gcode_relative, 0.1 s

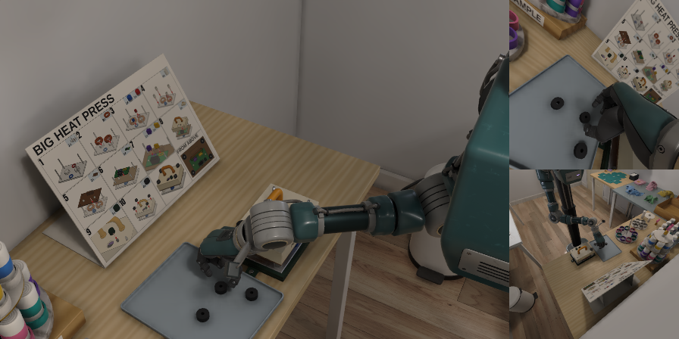R 502 -15 51, 1 -1 -100, 100 -4 1, 23, tips 14 20 124, 15 74 125, 7 43 74, -10 40 66, -21 39 59. Base. Camera 73 631 1024, 35 -66 -66, -88 -47 -1

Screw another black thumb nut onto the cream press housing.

G91 G1 X0.2 Y-0.4 Z-8.3 A0.0 B0.0 C0.0 S23.9
